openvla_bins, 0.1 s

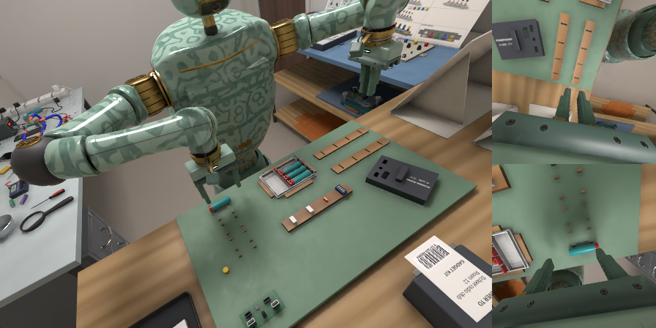R -62 70 622, 20 70 68, -86 46 -22, 80. L 326 -201 631, 19 71 68, -48 -54 70, 14. Base. Camera 533, -20 -70 -68

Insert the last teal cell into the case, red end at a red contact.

125 132 130 128 128 128 185 128 128 128 128 128 128 32 128 128 128
